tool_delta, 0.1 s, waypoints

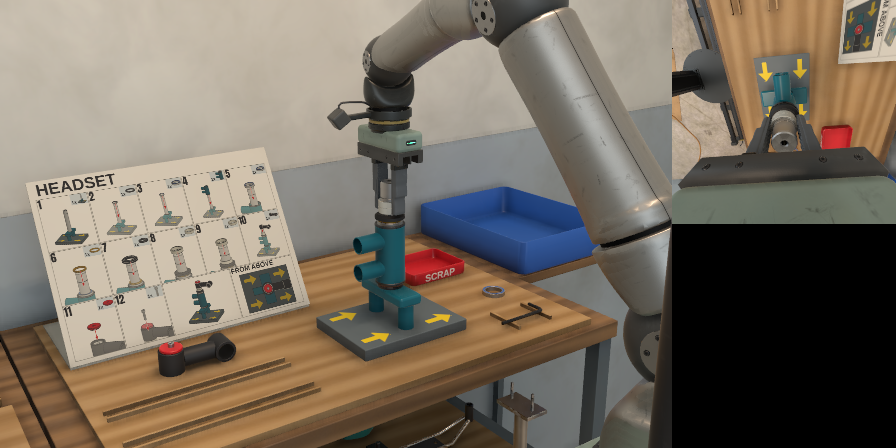R 74 352 1200, 0 100 0, -52 0 85, 35. Camera 581, -1 30 95, 100 3 0

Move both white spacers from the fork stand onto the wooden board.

R500500450500500499489
